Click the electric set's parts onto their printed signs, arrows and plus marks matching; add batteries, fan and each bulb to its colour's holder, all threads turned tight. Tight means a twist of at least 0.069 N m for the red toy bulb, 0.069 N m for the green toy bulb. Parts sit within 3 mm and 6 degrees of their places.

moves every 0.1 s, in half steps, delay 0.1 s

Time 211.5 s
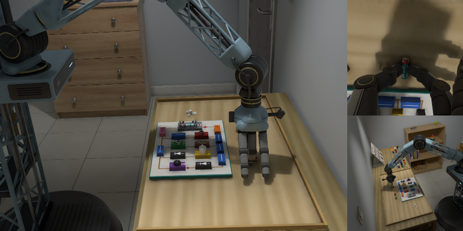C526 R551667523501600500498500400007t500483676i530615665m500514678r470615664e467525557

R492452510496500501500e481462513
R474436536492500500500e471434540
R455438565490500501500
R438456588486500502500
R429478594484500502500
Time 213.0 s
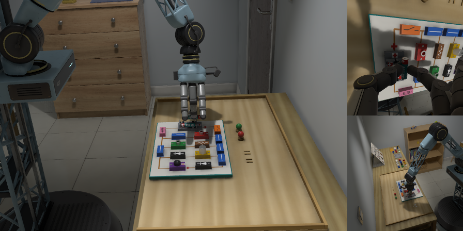C526 R509654579501595468497468405007t500483676i530611668m500514678r470609669e446491604

R487524516499500502500
R497512505
hold
R500500500
hold
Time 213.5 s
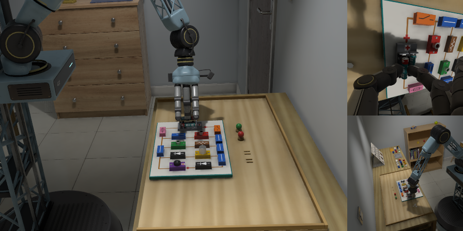C526 R505658584500594466497466406007t500483676i530611668m500514678r470609669e447493612

R500502500500500498500
R500504500501500496500
R500506500501500496500
R500506498
R500508498
R500510500
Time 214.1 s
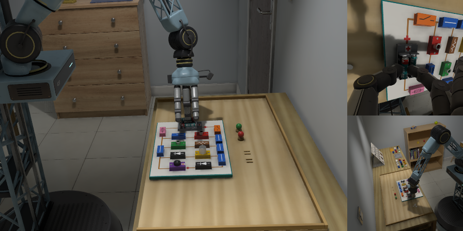C526 R505659584502594466497467406007t500483676i530611668m500514678r470609669e447493613

R500510500
hold
hold
hold
Rt500502499i500502499m500496499
R500500500t500501500i500501500m500499500
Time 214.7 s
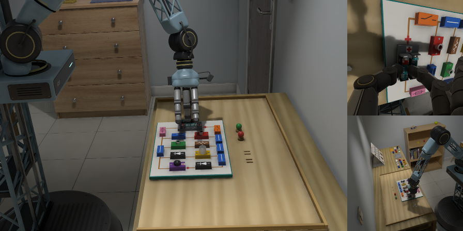C526 R505661584502594466496466406006t500484676i530612668m500514678r470609669e448495614

Rt500499500m500501500
Rt500499500
R500500500t500499500m500501500
R500496500t500498500m500501500
R500478500t500494500m500506500r500501499
R500460498t500492500i500507495m500508500r500508494
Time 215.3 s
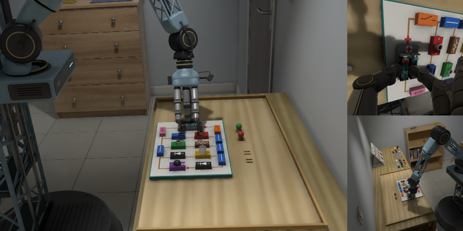C526 R505660584502594466497466406011t500482676i530611668m500516678r470609669e448494614

R498464492t500494500r500512491
R498480484r500512491
R498494478i500505496m500501500r500508494
R498498476i500505496r500505496
R498504478i500505496
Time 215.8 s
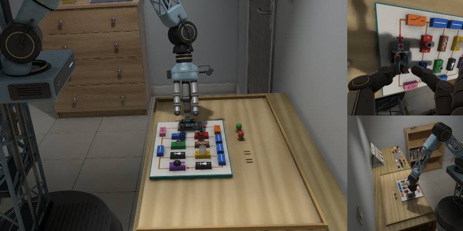C526 R505654580502594466497467406025t500475676i530617664m500523678r470623659e443490611

R500508484i500505496r500501499
R500516492i500505495
R500522498
R500524500i500504496
R500522500t500496501i500503497
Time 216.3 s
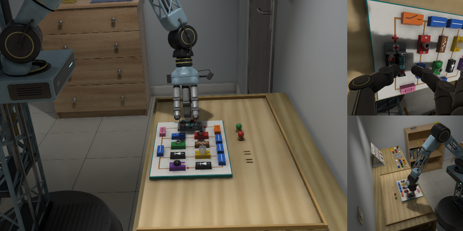C526 R505657577502594467496467406021t500478674i530620661m500523678r470624657e446492610

R498516500t500494502i500503497
Rt500492503
Rt500490504i500503497
Rt500488505i500503497
Rt500487505i500506495
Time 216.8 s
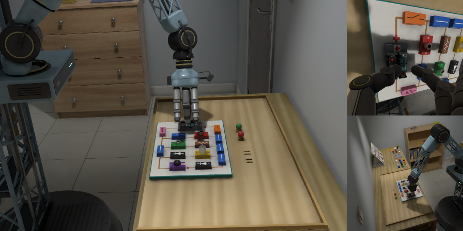C526 R505658578502594467496467406019t500481673i530618663m500523678r470624657e447493610

Rt500485506
R500512500t500484506i500505496
Rt500483506i500503497
Rt500482505
Rt500481505
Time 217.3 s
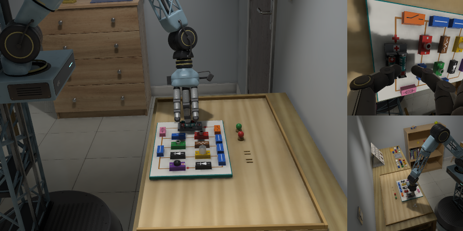C526 R505658577502594467496467406020t500480674i530624658m500523678r470624657e446492609

Rt500480505
R499512502
R499500502t500477505m500501500e497500505
R499482504498498500500t500477505e485488500
R501470518500486500500t500478505e474476496
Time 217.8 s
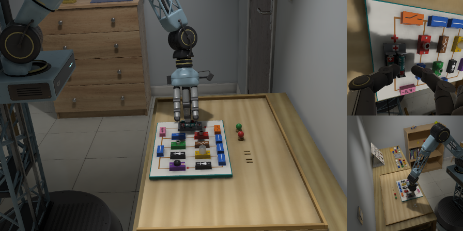C526 R505657577502594467496467406025t500475676i530625657m500524678r470624657e446492609

R504466538504468499500t500482503
R506476554509446502500t500503499
R504490571514426505500t500513497
R506496573515418509500t500515497
R507498566515420509500
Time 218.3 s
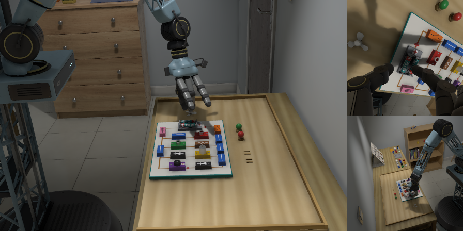C526 R506651592514597479547475415033t500468677i530625657m500524678r470624657e438484602

R508502564513422511500e504500418
R508506566512422514500t500503499e515512414
R509512568510422514500e527524419
R509526568508422515500
R508540558507432513500
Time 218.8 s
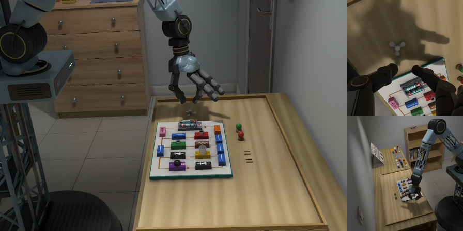C526 R507653609512599495591487461027t500473676i530625657m500524678r470624657e441486587

R506548533505452511500
R503538512503474505500
R499520502
hold
R500500500
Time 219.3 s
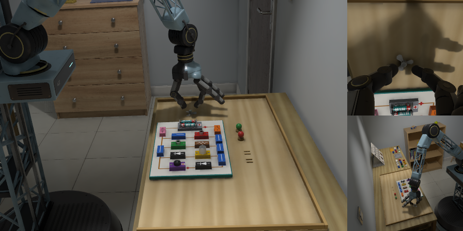C526 R508661615506600500599494491027t500473676i530625657m500524678r470624657e451496579

hold
hold
R500512500t500501500m500498500
R500524502t500505500m500495500
R500528502m500495500
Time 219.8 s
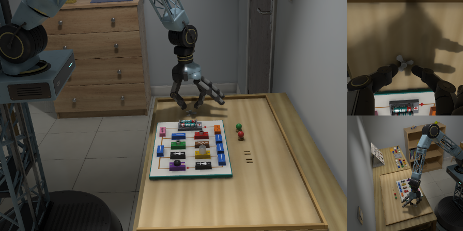C526 R508663615506600500599494490026t500474676i530625657m500523678r470624657e451496579

R500522500t500505500m500494500
R500512498t500505500m500494500
Rt500505500m500494500
R500500500t500505500m500494500
Rt500501500m500498500
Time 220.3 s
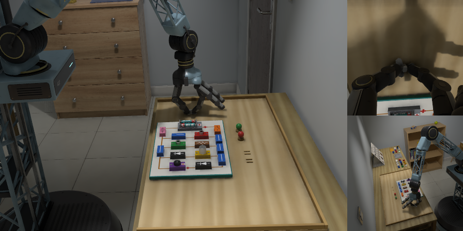C526 R508667615507600500599493490011t500481676i530625657m500516679r470624657e454499581

Rt500503498i500498501m500494497r500499501
Rt500506497i500493506m500490495r500494505
Rt500508497i500493506m500487495r500493506
Ri500492506m500489495r500492506
R500496500500498500500i500492506r500492506
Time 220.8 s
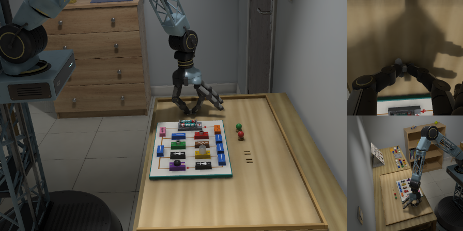C526 R508667615507600500599494490009t500481676i530618662m500514678r470619662e454499581

R500474498500492500500i500492506r500492506
R500448492500482500500i500492505m500489496r500492505
R501432473500470500500i500492505r500492505
R503430454500460502500i500492505r500492505e453474421
R503440437500454502500i500492505r500492505e455484410
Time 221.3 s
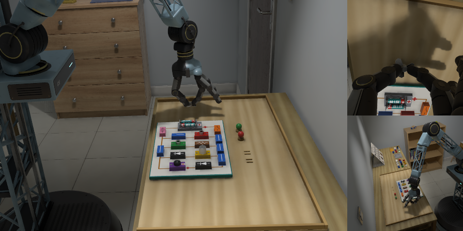C526 R508656612507600501599493507009t500482676i530606670m500514678r470606670e448494575

R504458425500450500500i500491504r500493504e460496409
R504472418500448500500
R505482414500444502500
R506490408500440502500i500498501r500498501
R506498403500436500500
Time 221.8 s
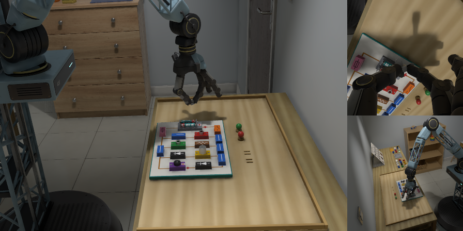C526 R510646591505600503584494554009t500482676i530596675m500514678r470599675e438493551

R506500402500434500500e469538403
R506500403498432500500e469542403
R508500401498432500500
R506502402500432500500
R506502402500434500500
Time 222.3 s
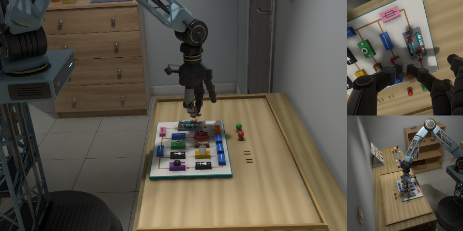C526 R512646564503600505537494593009t500482676i530595676m500514678r470598675e429503525

R506500395500434500500e464550423
R508500393498434500500e463554427
R506504393498440500500e468550438
R506506403500450500500e473544449
R507514428500464498500e484536463
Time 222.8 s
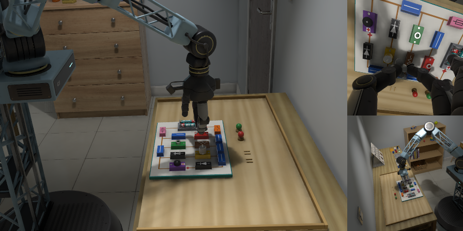C526 R514646536499600505479494598009t500482676i530595676m500514678r470598675e420516505

R503526456498480499500e497530478
R501524481498490500500
R499512496
hold
hold
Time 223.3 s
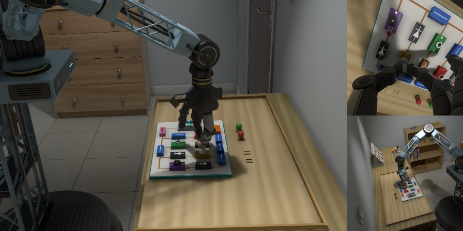C526 R514651528498600505465495594009t500482676i530595676m500514678r470598675e418524499

hold
R500500500
R502500500501502504500t500510496i500502499m500485494r500500499
R510500498506506525500t500517493i500504498m500476489r500501499
R514502498513508542500t500520491i500502499m500471485r500500499
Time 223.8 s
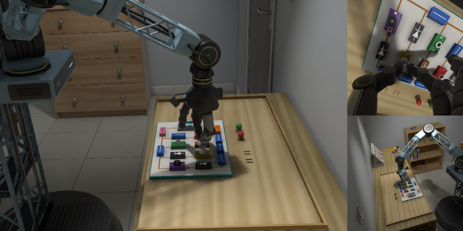C526 R514651527495600506467493594008t500482676i530595676m500514678r470597675e419524499

R513506503510506532500t500521491i500500501m500471485r500499501
R502506501i500498501m500470485r500498501
R496508501t500520491r500498501
R500514500r500498501
R502516501
